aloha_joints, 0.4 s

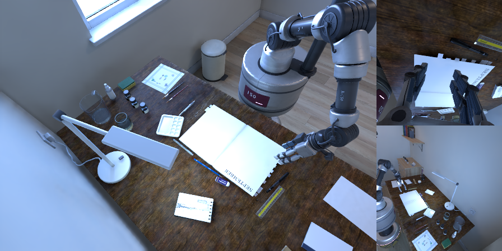R joints -50 45 100 -27 51 -18, 379 278 96, 13 -39 -91, 99 0 14, 63. Torso joints 22. Camera 884 284 948, -34 -42 -84, -67 74 -10
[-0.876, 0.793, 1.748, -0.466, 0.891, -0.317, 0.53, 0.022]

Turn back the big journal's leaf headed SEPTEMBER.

[-0.830, 0.915, 1.615, -0.360, 0.968, -0.467, 0.28, 0.022]
